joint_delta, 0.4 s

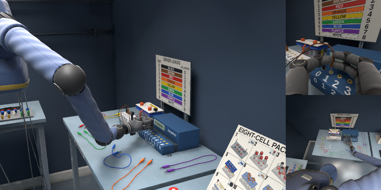R joints 52 64 -112 98 52 0 157, 775 -368 111, 88 46 -5, 46 -89 0, 2, tips 0 -15 159, 15 8 160, -15 11 161. Torso joints 931. Base. Camera 88 -1854 690, 39 89 -25, 91 -41 -2

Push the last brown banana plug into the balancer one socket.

R492489505485503501503498t500515490i500489493m500486492
